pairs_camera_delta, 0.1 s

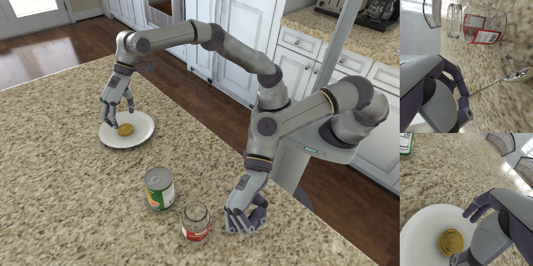R -269 -56 902, 0 72 70, -50 60 -62, 72, tips 16 7 137, 27 95 138, 6 96 138, -11 31 88. L 127 239 606, 36 93 9, 85 -37 37, 0, tips 17 -43 113, 23 -55 113, 5 -32 79, -11 -28 70. Camera 666, 1 -72 -70

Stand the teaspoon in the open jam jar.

R: grip=+1 thumb thumb_x=+0 thumb_y=+0 thumb_z=+0 index index_x=+0 index_y=+0 index_z=+0 middle middle_x=+0 middle_y=+0 middle_z=+0 ring ring_x=+0 ring_y=+0 ring_z=+0 | L: position x=-2 y=-5 z=-1 rotation rx=-2.8 ry=+0.9 rz=+0.9 thumb thumb_x=+1 thumb_y=-6 thumb_z=-4 index index_x=+0 index_y=+5 index_z=-4 middle middle_x=+0 middle_y=+0 middle_z=+0 ring ring_x=+0 ring_y=+0 ring_z=+0
